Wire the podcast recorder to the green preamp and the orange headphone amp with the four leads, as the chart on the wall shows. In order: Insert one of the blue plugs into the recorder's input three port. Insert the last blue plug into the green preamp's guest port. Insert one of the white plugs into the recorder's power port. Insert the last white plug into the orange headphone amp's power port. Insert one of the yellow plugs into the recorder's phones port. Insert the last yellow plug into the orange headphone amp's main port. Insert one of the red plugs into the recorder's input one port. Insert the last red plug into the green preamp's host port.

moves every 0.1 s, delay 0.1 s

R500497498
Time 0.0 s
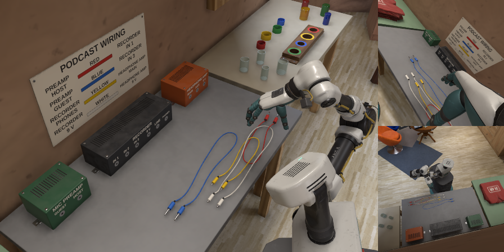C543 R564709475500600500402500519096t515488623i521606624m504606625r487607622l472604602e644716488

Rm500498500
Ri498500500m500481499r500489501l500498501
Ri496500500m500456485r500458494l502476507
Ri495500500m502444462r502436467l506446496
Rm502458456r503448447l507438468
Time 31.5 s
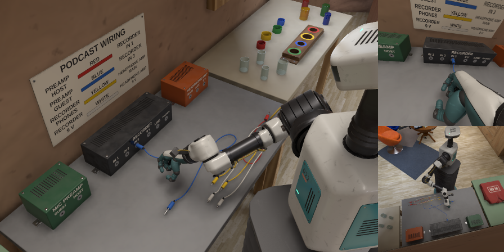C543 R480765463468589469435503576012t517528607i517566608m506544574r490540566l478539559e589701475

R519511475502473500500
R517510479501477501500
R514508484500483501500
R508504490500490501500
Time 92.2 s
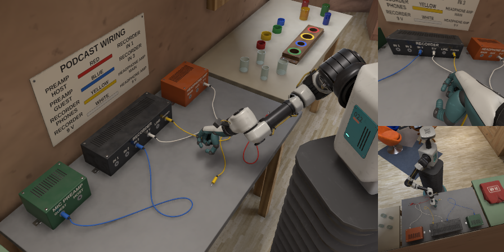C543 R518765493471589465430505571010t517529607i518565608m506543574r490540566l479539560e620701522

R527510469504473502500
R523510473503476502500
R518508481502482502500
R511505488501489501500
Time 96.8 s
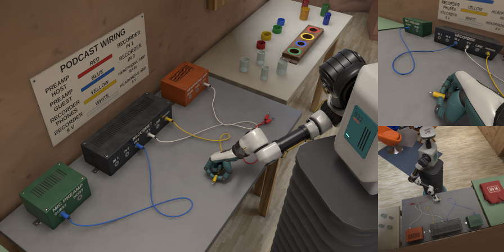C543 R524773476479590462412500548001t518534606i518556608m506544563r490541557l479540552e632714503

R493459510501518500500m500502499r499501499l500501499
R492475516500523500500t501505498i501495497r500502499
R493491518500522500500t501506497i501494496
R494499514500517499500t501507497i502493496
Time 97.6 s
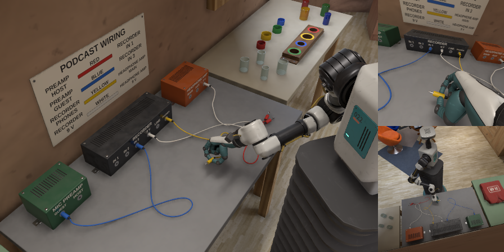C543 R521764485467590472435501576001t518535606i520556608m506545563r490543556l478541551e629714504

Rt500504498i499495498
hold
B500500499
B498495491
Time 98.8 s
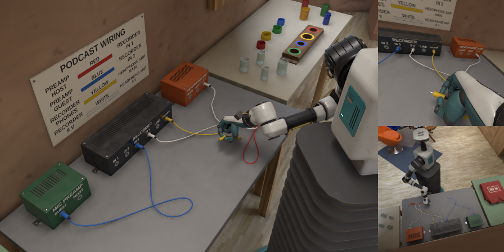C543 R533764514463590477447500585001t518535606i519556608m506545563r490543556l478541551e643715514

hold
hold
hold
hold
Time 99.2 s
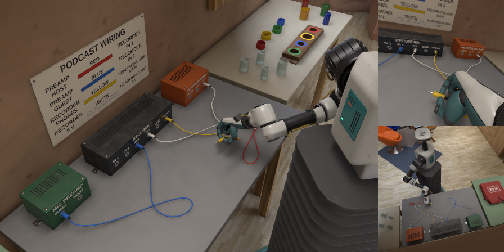C543 R532764513464590477447500585001t518535606i519556608m506545563r490543556l478541551e642714515

hold
hold
hold
hold
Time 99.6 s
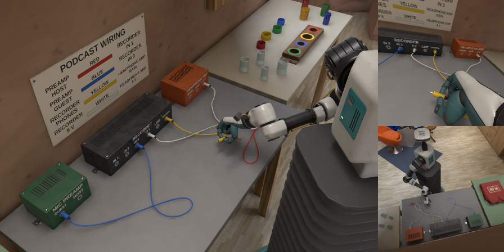C543 R532764513463590477447500585001t518535606i519556608m506545563r490543556l478541551e643715515

hold
R496500509500505500500
R492501520499510499500
R486501534498518499500
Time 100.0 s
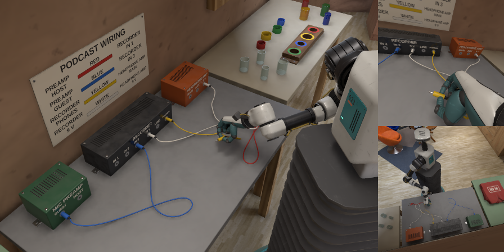C543 R531765517462590479453501588001t518535606i519556608m506545563r490543556l478541551e640714518

R481501544498524499500
R479501552498527499500t500505498i501494496
R480501554498528499500t500506498i501493496
R482500556498529499500t501507497
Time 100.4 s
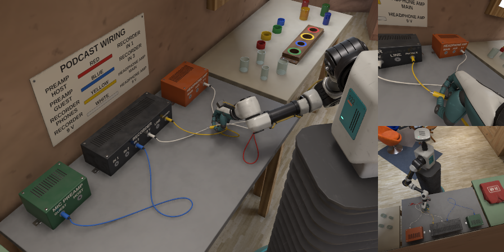C543 R522766541457590492493505600001t518534606i519556608m506545563r490543556l478541551e627712527

R484499556498529500500t501508496i502492495
R485499556497529500500t501509496i502491495
R487500555497529500500t501510495i502490494
R489501555497528500500
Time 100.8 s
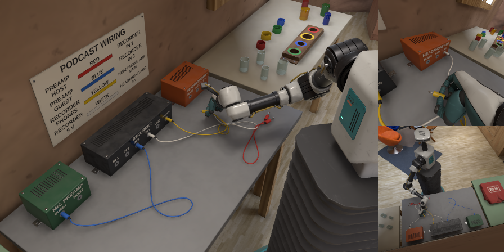C543 R517766562457590504528510595001t518535606i519556608m506545563r490543556l478541551e611710531

R489503554496527501500
R487508546497521501500
R485512535498514501500
R487513520499507500500
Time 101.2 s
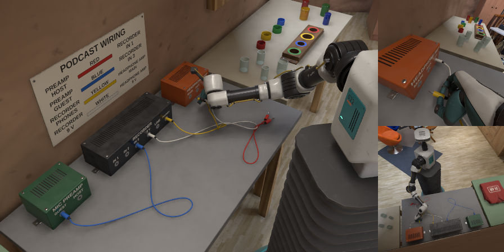C543 R512770582458590513556515582001t518535606i519556608m506545563r490543556l478541551e594710528

R490509509
R495504502501500500500
Rt501508496i502491495
Rt500505498i501494497
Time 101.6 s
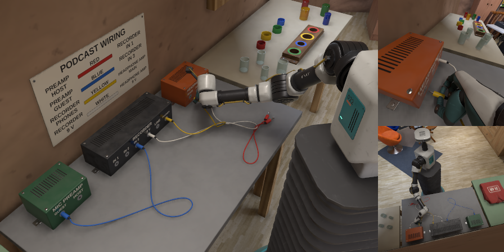C543 R509773585458590513558515580001t518535606i519556608m506545563r490543556l478541551e588710525

Rt500504498i501495497
hold
hold
hold
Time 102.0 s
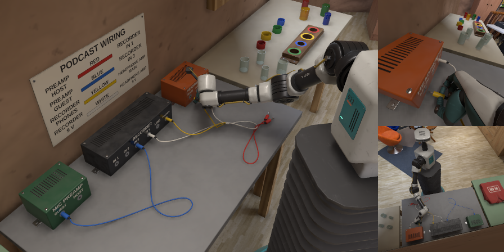C543 R509773585458590513558515580001t518534606i519556608m506545563r490543556l478541551e588710525

R502497499
hold
hold
hold
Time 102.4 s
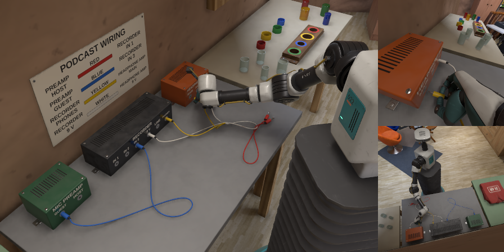C543 R510773585458590513558515580001t518534606i519556608m506545563r490543556l478541551e588710526

hold
R498498501499500499500
R496498503499501499500
R495497503
R495498502
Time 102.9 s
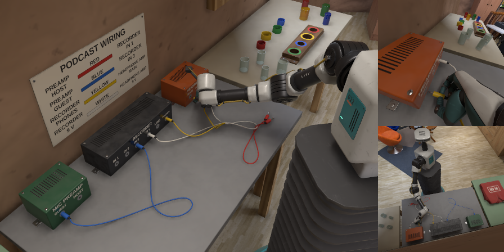C543 R508773586459590513558515580001t518534606i519556608m506545563r490543556l478541551e585710525

R495498502
R496498502
hold
hold
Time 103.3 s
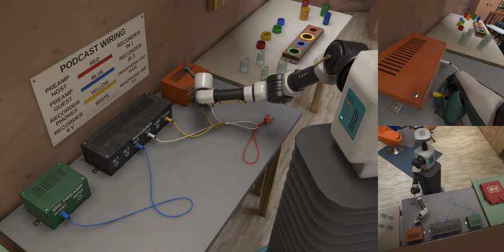C543 R507773587459590513558515580001t518534606i519556608m506545563r490543556l478541551e582709524

Rt501505498
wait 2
R499498500t501508496i501492495
Rt502511495i502490494
R498498500t502512494i503488493
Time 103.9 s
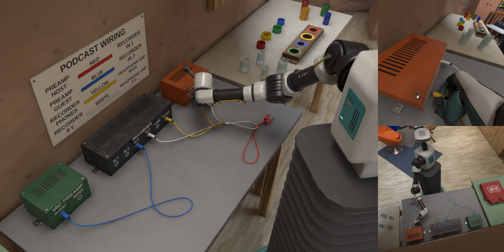C543 R506773587459590513558515580001t517535606i519556608m506545563r490543556l478541551e582709524

R497497501t502514493i503487491
R495497502t502516491i502485489
R494497502t503518490i504483488
R493497502t503520488i504481486
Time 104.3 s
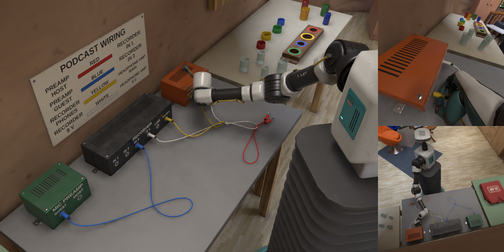C543 R505773588459591513559515580001t517535606i519556608m506545563r490543556l478541551e580709523

R492496502t504521488
R491496503
R491496503
hold
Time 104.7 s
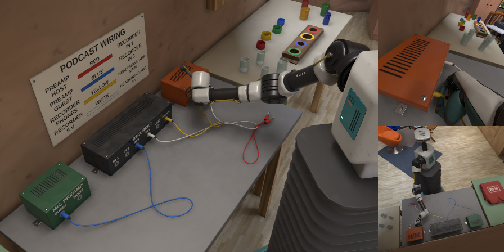C543 R504773589460591513559515579000t515536606i519556608m506545563r490543556l478541551e576708521

R493496502
hold
hold
R496496501t505515492i503484490
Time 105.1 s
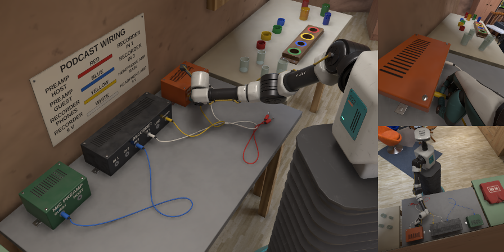C543 R504773589460591513559515579000t515536606i519556608m506545563r490543556l478541551e576707521

R498497501t502505498i501494497
R500498500t500499500i500501500
R501497499
R505491497t500497500i500503500
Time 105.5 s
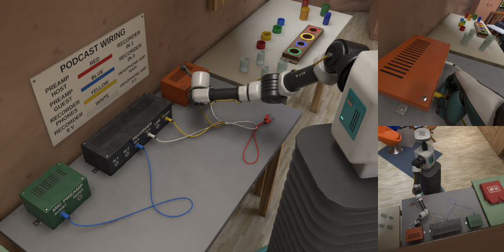C543 R504772589459590513558515580002t515534606i519557608m506545563r490543556l478541551e578708522

R510483494t500495501i499504500
R519476488500499500500t501492501i499509499m500499505r500498503l500500503
R526474483t502496500m500498507r500497504l500499503
R531477481500495500500m500498507r500498507l501498506
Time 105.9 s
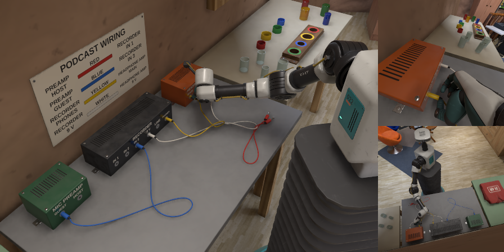C543 R510765585459590513558515580012t516527607i518565608m506544567r490541558l478541553e592707530

R532486480500489500500m500500506r500500504l500499504
R532494480499485500500t501500500m500500505r500500503l500500503
R527498482499485500500r500500502l500500502
R521498485499488499500r500500502
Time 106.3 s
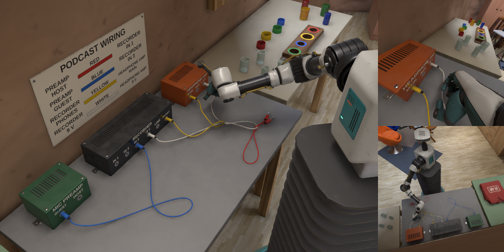C543 R524761576457590505541515590012t517528606i518567607m506543574r490541564l478540558e611695545

R513499489499492499500r500500502
Rr500500502l500500501
R500499498
hold
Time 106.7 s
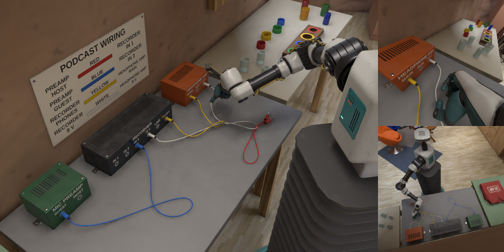C543 R526762574457590502537515592012t517528606i518567607m506543574r490541566l478540559e614688549

Rl501499501
hold
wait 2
R498498499501498500500
R495497499501496501500
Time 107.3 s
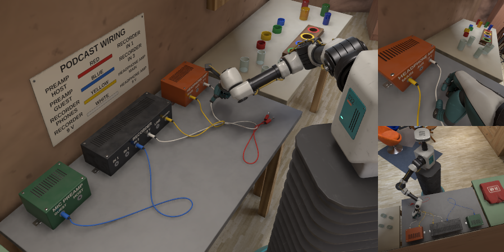C543 R525761575457590502535515593012t517528606i518567607m506543574r490541566l479539560e614688549

R492495498501494502500
R489494498502492503500
R486493497503490503500
R483492497503487503500
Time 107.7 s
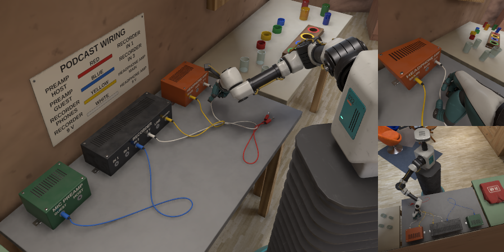C543 R521760574454589500525513596012t517528606i518567607m506543574r490541566l479539560e614687549

R481490495504485504500
R480489494505482505500
R478488491506480505500
R477487489507478504500
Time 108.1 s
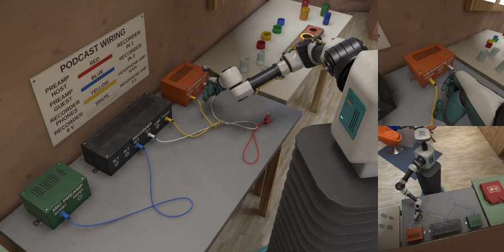C543 R513756572450586493500508600012t517528606i518567607m506543574r490541566l479539560e614686550

R477486485508475504500
R477486482509472504500
R479487478510471504500
R481487475512469504500
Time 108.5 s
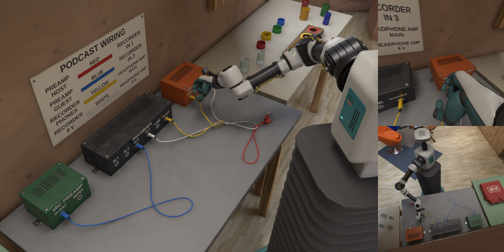C543 R502750563450585484457492590012t517528606i518567607m506543574r490541566l479539560e613685551

R484488471513468503500
R488490467513466503500
R492492465514464502500
R498496463515463501500
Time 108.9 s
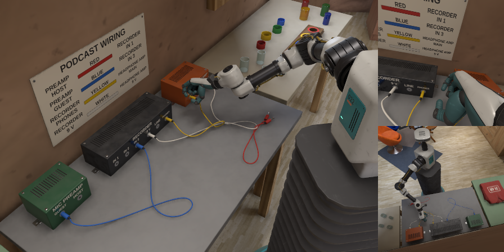C543 R498747550457588478421475555012t517528606i518567607m506543574r490541566l479539560e613683551

R503499461515462501500
R510502461515461500500
R516506462516460500500
R523509464516459499500
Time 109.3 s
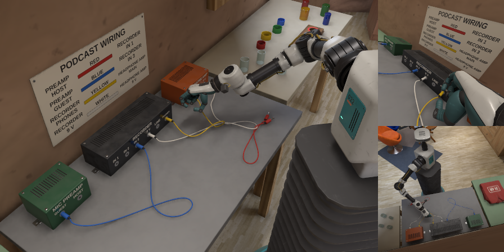C543 R503749534470593478405469499012t517528606i518567607m506543574r490541566l479539560e613681552

R529512467515459498500
R535514471514459497500
R539516476513459496500
R544516480513459495500
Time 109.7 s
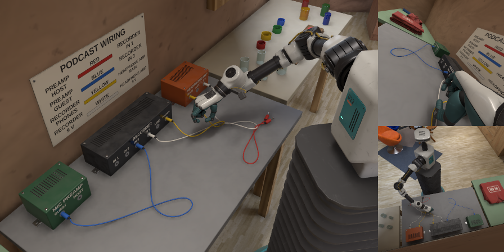C543 R517755524483597484419477447012t517528606i518567607m506543574r490541566l479539560e612679553

R546516486512460495500
R548515490511461494500
R549513496510461493500
R550511502509462492500
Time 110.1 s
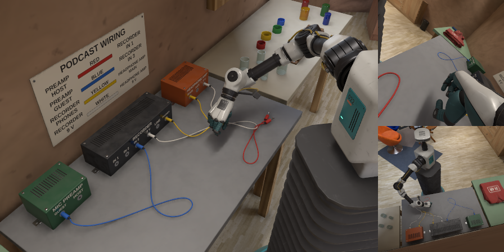C543 R537762520497600495460494409012t517528606i518567607m506543574r490541566l479539560e611677554

R548509507507464491500
R546507511507467490500
R544505515506469489500
R541502518506471489500
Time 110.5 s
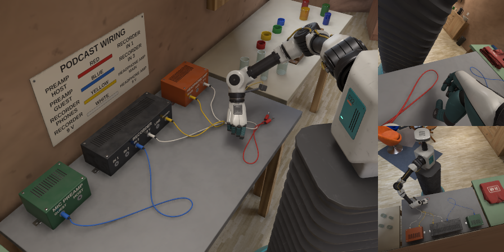C543 R556766525509599506507506400012t517528606i518567607m506543574r490541566l479539560e611676554

R538499519505473488500
R534496520504476488500
R530495520503479488500
R526494519503482489500
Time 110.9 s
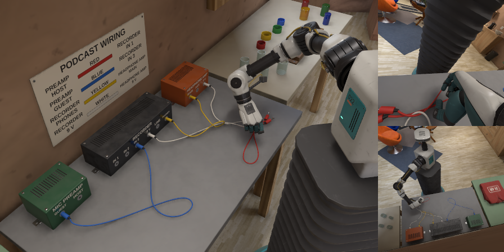C543 R571766534521596517542507410012t517528606i518567607m506543574r490541566l479539560e610675555

R522493517503484490500
R519492516503487491500
R516492514502489492500
R513493511502491493500
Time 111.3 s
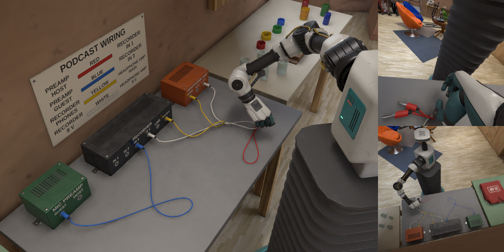C543 R581763542529592526562503421012t517528606i518567607m506543574r490541566l479539560e609674555

R509494509501493494500
R506495506501496495500
R503496503501498497500
hold
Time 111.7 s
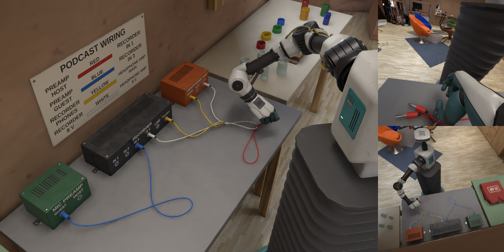C543 R583762545533590529566500425012t517528606i518567607m506543574r490541566l479539560e609675555

hold
R500498498
hold
hold
R502507505
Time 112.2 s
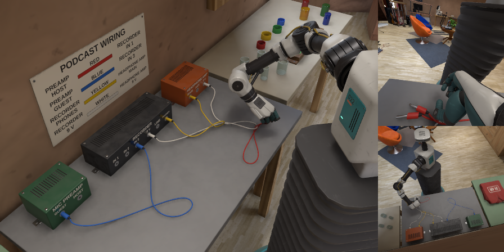C543 R583762545533590529566500425012t517528606i518567607m506543574r490541566l479539560e609675555

R504516511
R506526516
R506530519
R507528515
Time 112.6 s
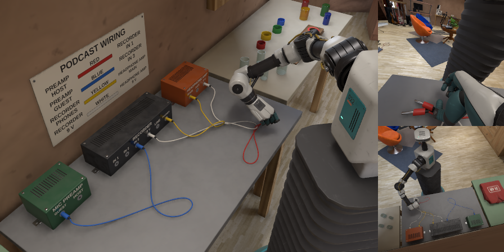C543 R585772552533590528566500425012t517528606i518567607m506543574r490541566l479539560e612685551

R507521510
R507511506
R505504502
R500501497
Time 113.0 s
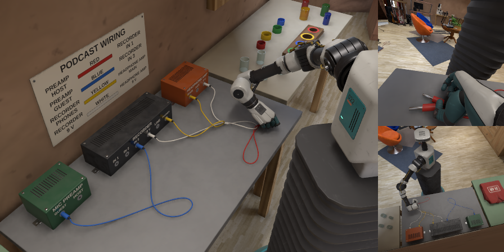C543 R588778555533590529566500425012t518528606i518567607m506543574r490541566l479539560e613689548

R497502492
R500503495
R506504499t498498502
R505504496t497498503
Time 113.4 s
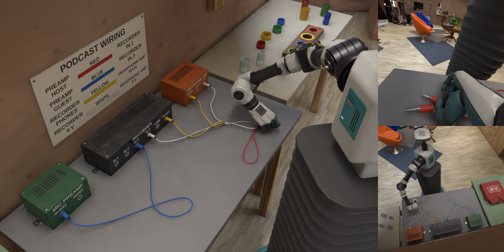C543 R588779553533590529566500425010t519530603i518567607m506543574r490541566l479539560e613690548

R501505493t497497504
R503506494t496496504
R508506497t494496505
R507507495t493495505
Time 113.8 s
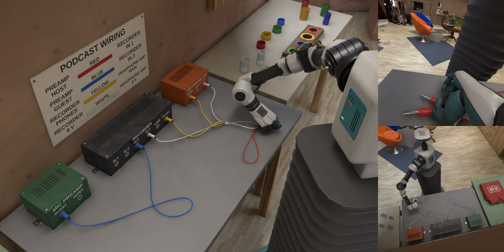C543 R589779552532590529566501425011t520529603i518567607m506543574r490541566l479539560e614689548

R503508491t493495506
R505508491t493494507
R507507493t491491508
R507507496t490491506
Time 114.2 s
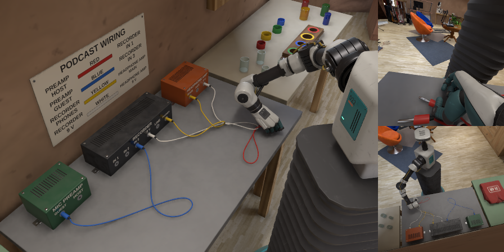C543 R592779549532590530566501425010t521530605i518567607m506543574r490541566l479539560e616689548

Rt489492506
Rt489492505
R501508501498500499500t488493505
Rt488493505
